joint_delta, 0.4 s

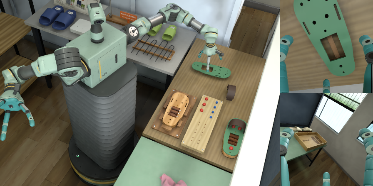R joints 145 15 64 137 70 135 94, 205 -621 1342, 77 -63 -7, -64 -77 -1, 142, tips 0 -82 147, 71 41 147, -71 41 147. L joints 48 88 -60 84 -122 85 -93, 371 666 894, 10 14 -99, 43 -90 -8, 142, tips 0 82 147, 71 -41 146, -71 -41 146. Torso joints 375. Base. Camera 964 -829 2268, -41 52 -75, 76 65 4

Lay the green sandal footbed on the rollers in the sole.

R502501499499499500499500 L514410501320517580345500t500500500i500500500m500500500 B500500500
